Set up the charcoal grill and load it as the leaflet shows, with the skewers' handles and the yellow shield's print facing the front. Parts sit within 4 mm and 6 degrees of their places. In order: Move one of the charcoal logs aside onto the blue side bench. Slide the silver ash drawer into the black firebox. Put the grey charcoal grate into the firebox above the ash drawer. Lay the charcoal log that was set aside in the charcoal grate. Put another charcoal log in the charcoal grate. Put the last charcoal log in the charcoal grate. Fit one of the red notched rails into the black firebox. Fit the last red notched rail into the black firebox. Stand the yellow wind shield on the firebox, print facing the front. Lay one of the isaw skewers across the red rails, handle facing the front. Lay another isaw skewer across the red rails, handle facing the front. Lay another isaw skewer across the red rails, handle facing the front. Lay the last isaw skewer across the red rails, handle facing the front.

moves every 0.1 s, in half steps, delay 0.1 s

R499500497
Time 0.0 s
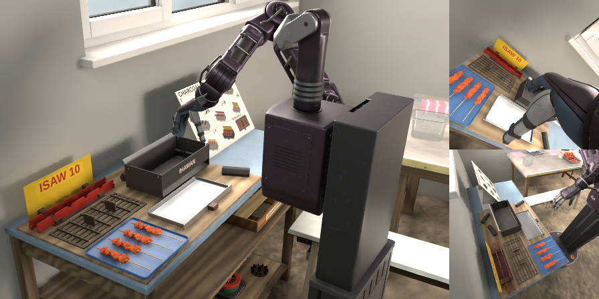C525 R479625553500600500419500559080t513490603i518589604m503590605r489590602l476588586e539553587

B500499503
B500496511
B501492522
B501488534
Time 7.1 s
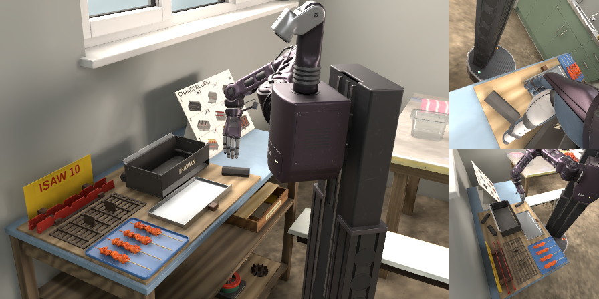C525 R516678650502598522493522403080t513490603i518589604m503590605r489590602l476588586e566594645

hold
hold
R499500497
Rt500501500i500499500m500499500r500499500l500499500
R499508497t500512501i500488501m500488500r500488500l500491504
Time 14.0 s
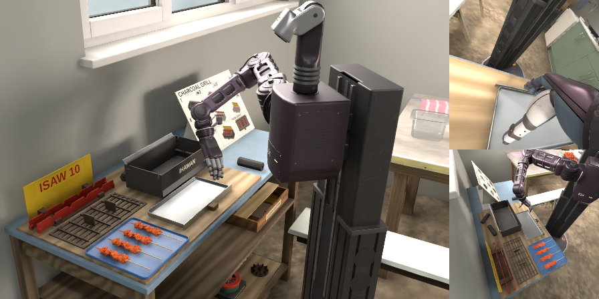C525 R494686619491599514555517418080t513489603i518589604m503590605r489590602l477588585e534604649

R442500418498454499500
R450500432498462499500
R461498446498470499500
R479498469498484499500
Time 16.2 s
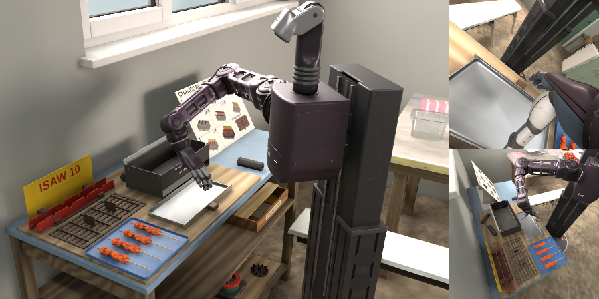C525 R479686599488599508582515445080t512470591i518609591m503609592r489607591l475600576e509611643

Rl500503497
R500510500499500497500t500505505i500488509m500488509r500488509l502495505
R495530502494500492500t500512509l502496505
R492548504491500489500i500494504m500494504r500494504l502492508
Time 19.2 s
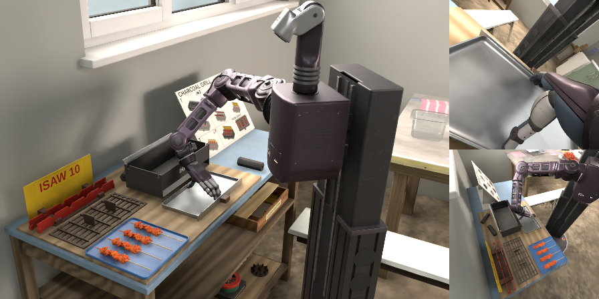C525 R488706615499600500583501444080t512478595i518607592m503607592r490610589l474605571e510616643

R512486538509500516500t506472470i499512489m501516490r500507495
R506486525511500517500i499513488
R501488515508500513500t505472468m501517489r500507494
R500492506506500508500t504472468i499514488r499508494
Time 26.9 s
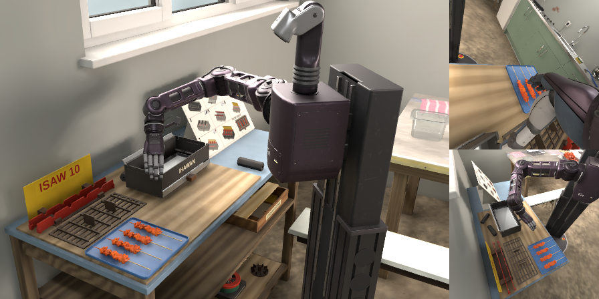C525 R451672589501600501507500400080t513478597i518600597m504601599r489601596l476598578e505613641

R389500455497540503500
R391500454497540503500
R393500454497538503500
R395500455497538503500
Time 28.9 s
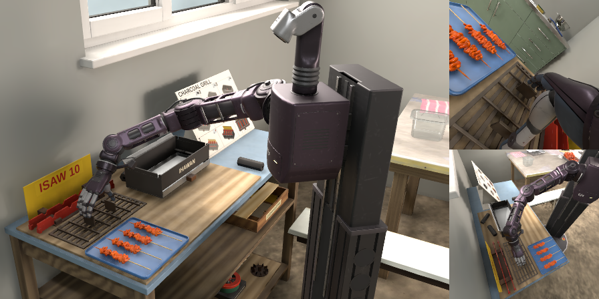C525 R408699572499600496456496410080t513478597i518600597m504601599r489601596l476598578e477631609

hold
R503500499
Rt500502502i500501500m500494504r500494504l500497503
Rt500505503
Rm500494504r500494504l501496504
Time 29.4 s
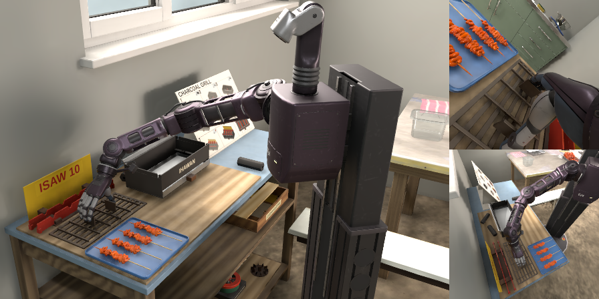C525 R408701572498600496456496410080t513479597i518601597m504600600r489600597l476597578e477634608

Rt500502501m500496502r500493503l501495504
Rt500511504i500491504m500495501r500496501l500495504
Rt500525506i499484506m500492501r500494502
Rt501537506i499480506m500489501r500494502
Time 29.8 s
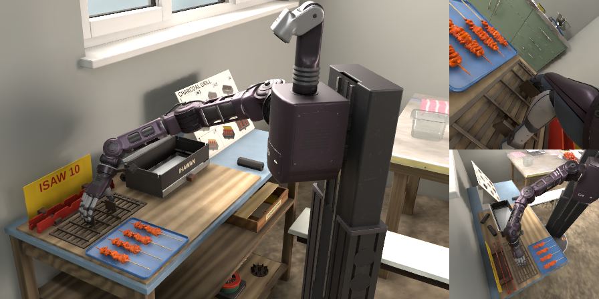C525 R408701572498600496456496410080t513482599i518600598m504595603r489594600l476592583e477633608

Rm500488501
Rt501534504i500482506m500486502r501493502l500498501
hold
Rt499533503
hold
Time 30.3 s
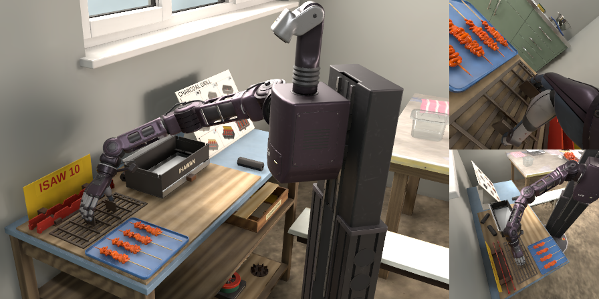C525 R408700572498600496456496410080t514488601i517596600m503594603r489593600l476588585e477633608

R503500499
R503494499
R503480499
R501456498e502472520
R501424498t497532503i500481506m501485502e502456530
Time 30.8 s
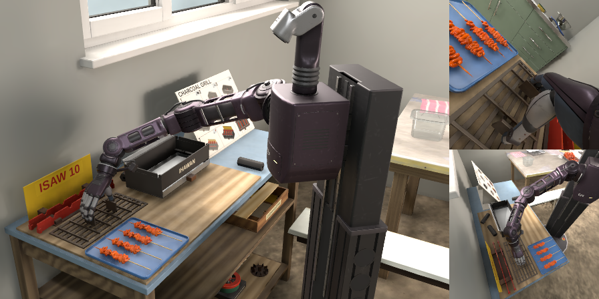C525 R409700572499600496456496410080t514488602i517597599m503594603r489594600l476588585e477633608

R503396499e504444537
R506384502e509436541
R508380507
R521400526t496531502
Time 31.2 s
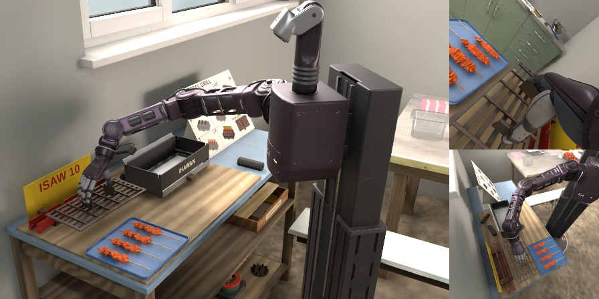C525 R409682573498600496456496410080t514488602i518597599m503595603r490594600l476588585e478622615

R540432556
R557466581
R563490592
R565502594
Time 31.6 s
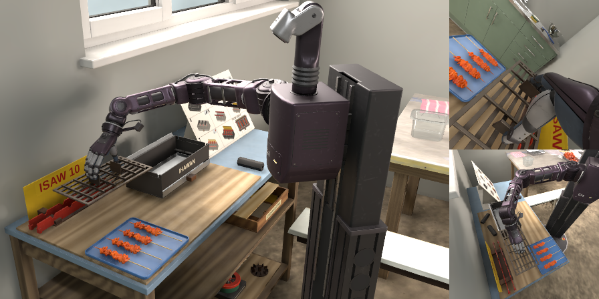C525 R415668582498600496456496410080t514489602i518598599m503595603r490595600l476588585e486615626

R565504594
R565502594
R565502594t495530502i500479506m501483502r501491503
R565504594
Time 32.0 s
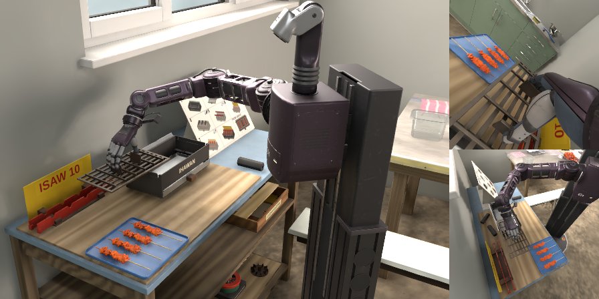C525 R427669602498600496456496410080t514489602i518598599m503595603r490595600l476588585e500613638

R563504592
R563502594
R565502594
R563502594
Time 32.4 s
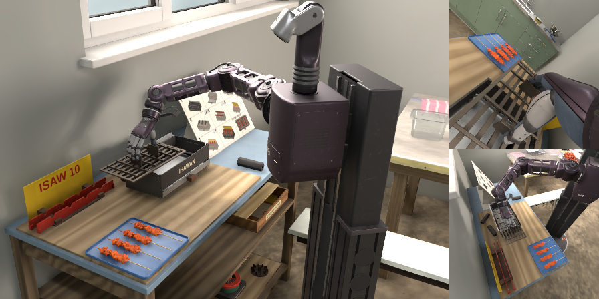C525 R440670621498600496456496410080t512489602i518597599m504595603r490595600l476588585e512610644

R560504589t497529502r500490503
R553502578
R545500564
R532500543
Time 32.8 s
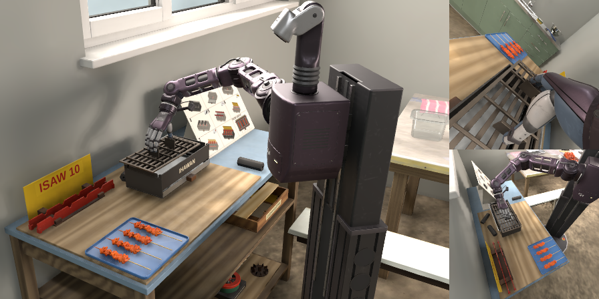C525 R452672639498600496456495410080t512489602i518597599m504595603r490595600l476588585e521606647

hold
hold
R499496496
hold
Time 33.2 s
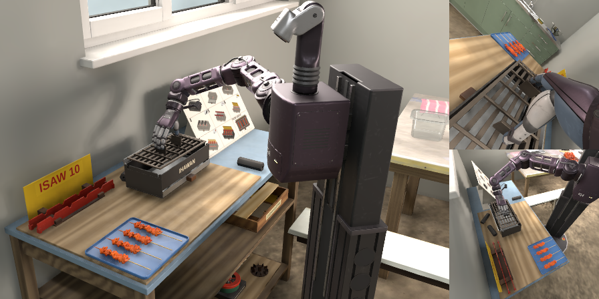C525 R456672645498600496456496410080t512489602i518597599m504595603r490595600l476588585e522605648

hold
Rt498528503r500489503
R501500498501500498500
R499508496500500494500
R499520496501500492500
R499534496
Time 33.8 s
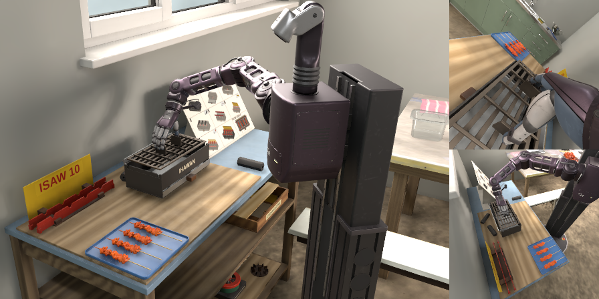C525 R456673645500600496456497410080t513488602i518597600m504595603r490594600l476588585e521606647

R501546498
R501556498
R503556499
R503548497
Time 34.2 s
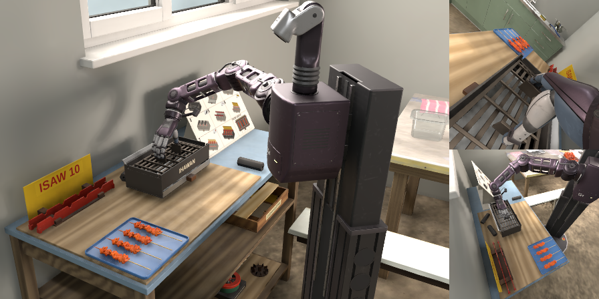C525 R456682644502600496456498410080t513488602i518597600m504594603r490594600l476588585e517610646

R501532496t499514503i499490504m500492502r500495502
R501514496t500501500i500500501m500500501r500500501
Rt500498499i500502499m500502499r500502499l500502499
Rt499496498i500503498m500504497r500503497l500505497
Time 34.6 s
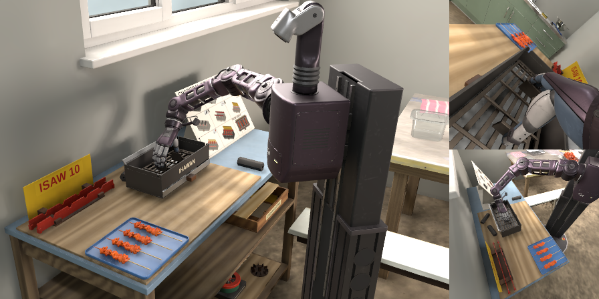C525 R456689644502600496456498410080t513487602i518599599m503595604r489595600l476588585e514613645

Rt501493496i500503496m500506495r500503497l500507495
Rt499493496i500504496m500504496r500505496
Rt498495497i500501498r500503498l500504497
Rt500498499i500497502
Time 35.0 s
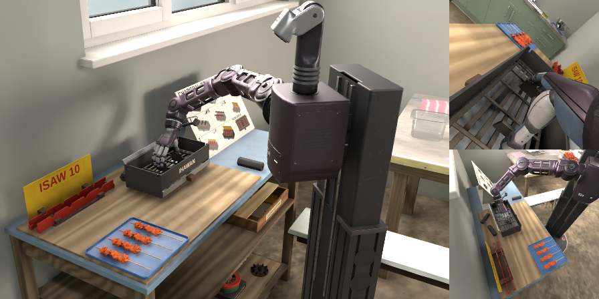C525 R456690644502600496456498410080t513480598i518602595m503601599r489599597l476595581e514613645

R499498497m500499500l500502498
R498498495
R498498493i500499501
hold
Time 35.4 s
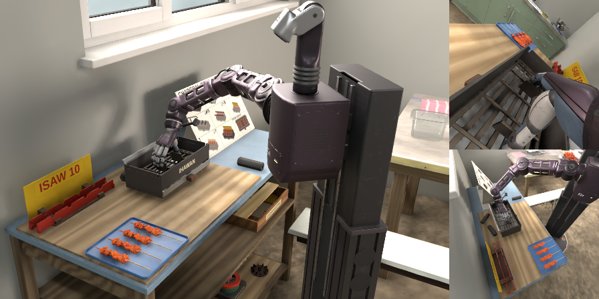C525 R455690644502600496456498410080t513478597i518600597m503600598r489600596l476596580e514613645

hold
hold
R501474498
R501444498t500503502i500496503m500495504r500495504l500493505
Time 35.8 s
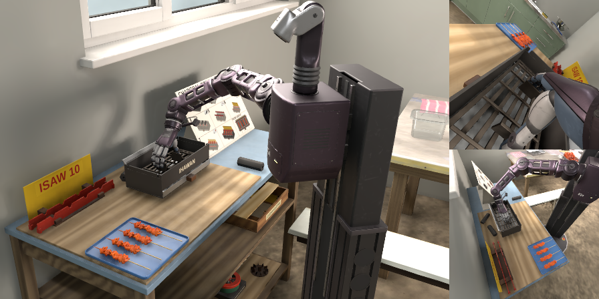C525 R455689644502600497456498410080t513478597i518599598m503600599r489600596l476596580e514613645

R507412498504500499500t500510506i500491506m500492506r500492505
R522402499507500498500t500509504i500497501m500499500r500495503l500499501
R554426502510498497500t500501500i500496502m500496502r500495502l500499501
R589460506508498496500t500504501i500496502m500495502r500496502
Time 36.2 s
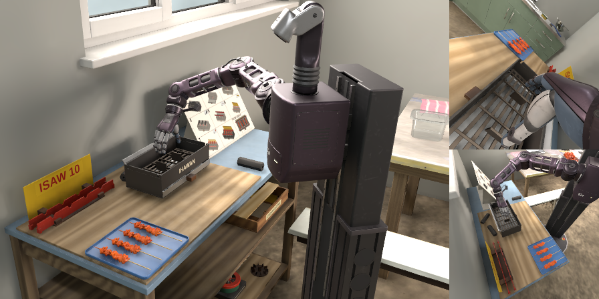C525 R458673644503600500456501410080t513487602i518594601m503595602r489594600l477589585e521606647

R611488509508498496500t500516504i500492503m500495502
R617498511507500498500t500503502i500497502m500497502
R616504508507498498500t500506501i500496501m500498500
R615506510508498496500t500518501i499489503m500494501
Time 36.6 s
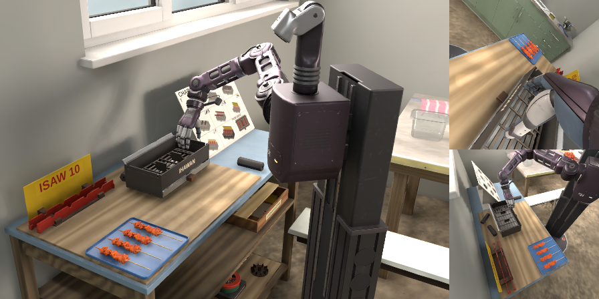C525 R480670646504600506457507410080t513493604i518589604m504590605r489590602l477588586e538595649

R613510516508498496500t500498500i500501500m500501500
R610514525508500496500t500491499m500501501
R604522536508500496500
R598530547508498496500
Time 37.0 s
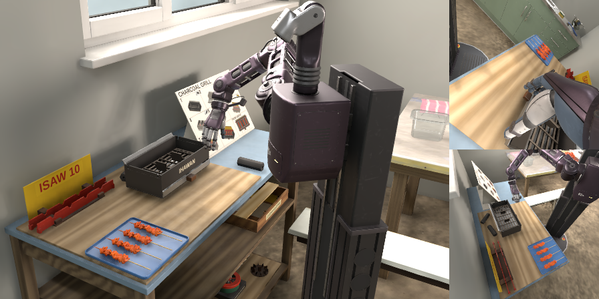C525 R502673650506599511457513410080t513493604i518588604m504590605r489590602l477588586e553587646

R589538554508498496500
R583542561508498496500
R576542560508498496500
R571538557508498496500
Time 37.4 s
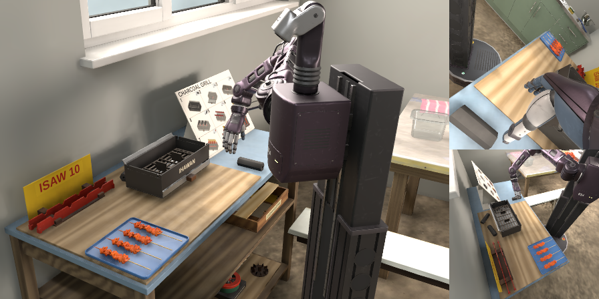C525 R520681662508598516459518411080t513490603i518589604m504589605r489590602l477588586e561589645

R556530545508500496500
R541522533507500498500
R521512518
hold
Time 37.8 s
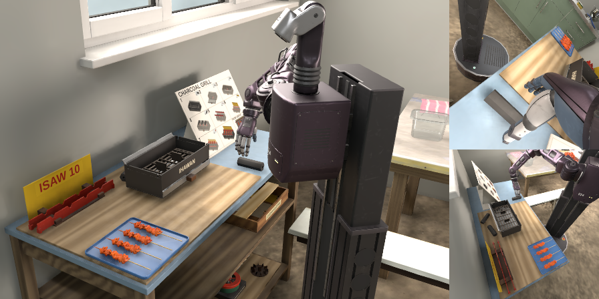C525 R531687671509598520459522411080t513490603i518589604m504589605r489590602l477588586e564594645

R499500497501500498500
hold
R499498497
hold
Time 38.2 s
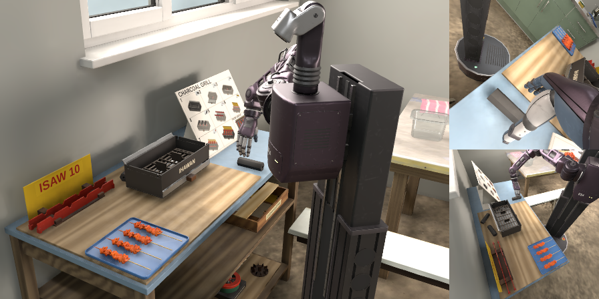C525 R532687671509597520460522411080t513490603i518589604m504589605r489590602l477588586e564595645

Ri501500500r500493501l500499501
Rm501500500r500472498l501483506
Ri502500500r501450478l504457499
Rm502500500r502454458l506448476
Rr501474461l504465460
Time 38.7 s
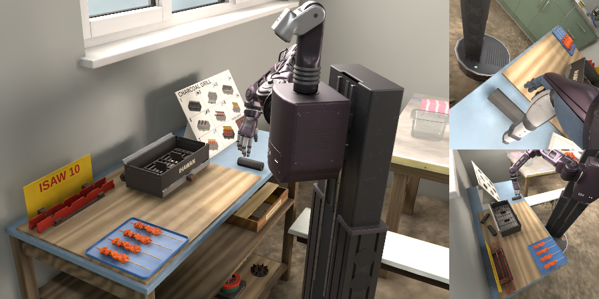C525 R532687671509597520460522411080t513490603i519589604m504589605r490559598l478567592e564595645

hold
Rr500499491l500501487
Rr500500496l501500497
Rr500501497l501500498
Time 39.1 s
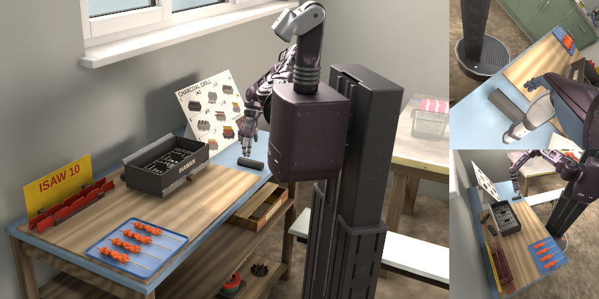C525 R532687671509597520460522411080t513490603i520589604m506589605r491533559l482532553e564595645

Rr501500499l500500498
Rr500500499
Rl500500499
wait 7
R499500497t500502501i500499501m500499500
R497512497500502500500t500516501i500485501m500488500
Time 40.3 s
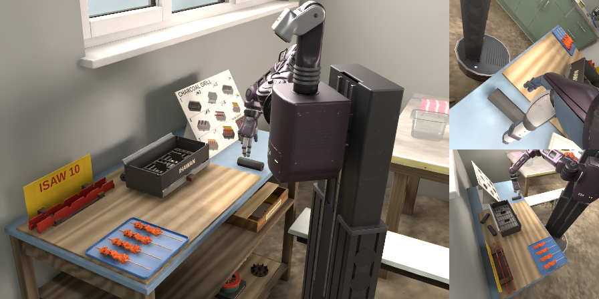C525 R532687671509597520460522411080t513490603i520589604m506589605r491533556l482533550e564595645

R497526497500506500500i500486501e503532503
R497534497500508500500t500510501i500489500m500489500
R499534496500508500500t500504500m500490500
R499532497t500505499i500496500m500495500
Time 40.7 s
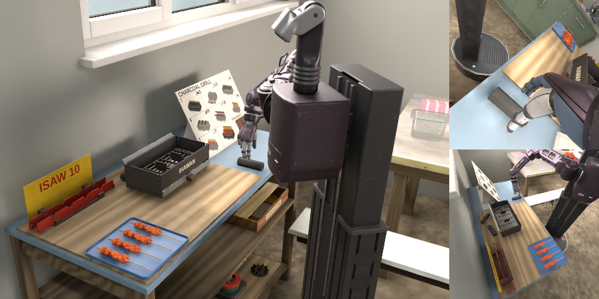C525 R532692671510598520456522413058t513505607i520575605m506576606r491533556l482533550e565599645

R497532497502504501500t500501498i500496500m500495500
R497534497t500495500i500499500
R499534497t500501500i500496500m500495499r500501499l500500499
R499532497t500501500i500499500m500499500r500501500e505544498
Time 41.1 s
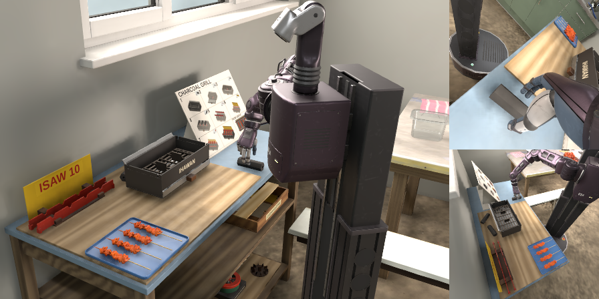C525 R532699671510597520454522414054t513504605i520571606m506570606r491533556l482533550e563604646

R499528497t500507500i500498500m500498500r500500499e510550497
R499518496t500510499i500497499m500497499r500500497l501500498e508532496
Rt500501499i500501500m500502500r500500501l500500501e500514500
R497500497m500503500r500500501l500500501
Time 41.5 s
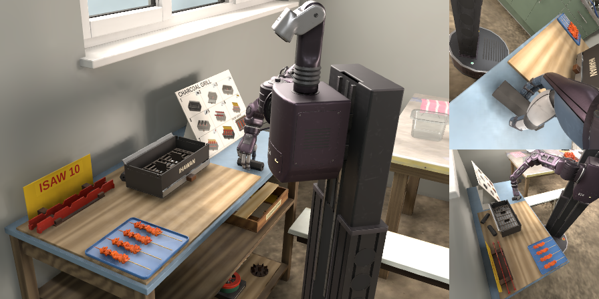C525 R532704671510597520454522414042t513512605i520568605m506567605r491534554l482533549e565611645

Rt500505500i500494500m500494500
Rt500512500i500488500m500488500
Rt500512500i500488500m500488500
Rt500503500i500499500m500499500
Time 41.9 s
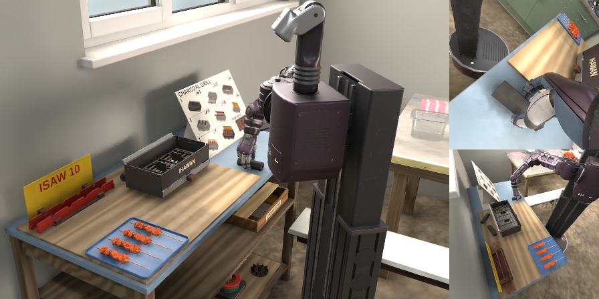C525 R531704671510597520454523414031t513517605i520561605m506561605r491534555l482533550e565612645

Rt500505499i500500499m500500499r500500499l501500499
Rt501510497i499497499m499497498r500500497l501500498
hold
Rt501510498i499493499m500493498l501500498
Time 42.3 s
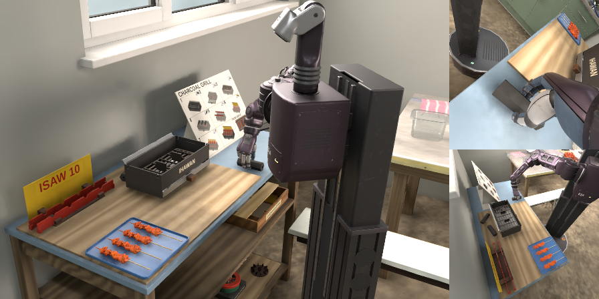C525 R531704671510597520454523414029t513520604i520561605m505561605r491534553l482533549e565612645

Rr500500498l501500498
Rr500500498
Rt500511498r500500498l500500498
Ri500495499r500500498l500500498
hold
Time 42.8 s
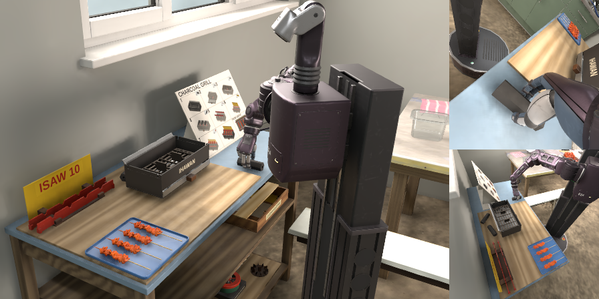C525 R531704671510597520454523414028t513519604i519560605m506560605r492534551l483533546e565612645

Rr500501498l500501498
R499498497
hold
hold
R498474495m499495499r500501499l500501499
